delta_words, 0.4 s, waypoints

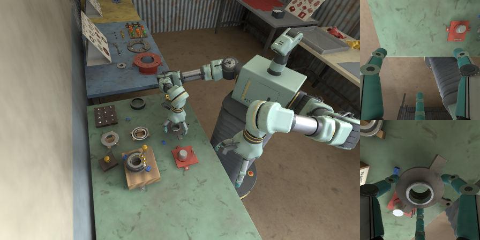R 39 841 671, 0 100 1, 93 0 36, 95, tips 0 -56 147, 49 28 147, -46 27 147. L 246 597 339, 0 100 0, -76 0 65, 142, tips 0 82 147, 71 -41 147, -71 -41 147. Base. Camera 928, 6 75 65, 100 -7 0

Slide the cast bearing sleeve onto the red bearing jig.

R right 39 up 3 near 121 tipnear 1 cw 2 close 15t500531495i460477489m538479488 L away 1 tipaway 0 B500500500
